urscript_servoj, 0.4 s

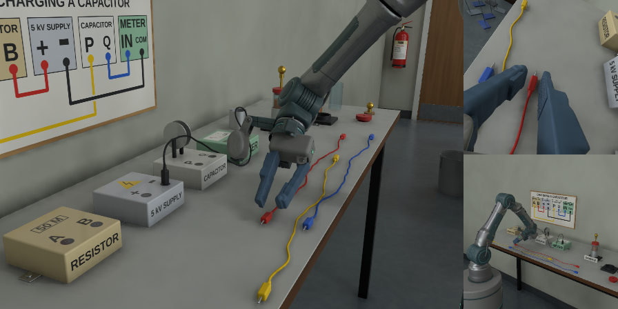R joints -15 30 110 61 61 43, 467 316 890, -23 73 -64, 94 34 5, 23. Torso joints 57. Base. Camera -41 943 1237, 66 -69 -31, -72 -69 1
servoj([-0.2665, 0.5288, 1.9193, 1.0605, 1.0725, 0.7429])
rq_move(190)
set_torso([0.057])
set_base([0.000, 0.000, 0.0000])

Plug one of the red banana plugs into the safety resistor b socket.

servoj([-0.2679, 0.5354, 1.9389, 1.0861, 1.0421, 0.7160])
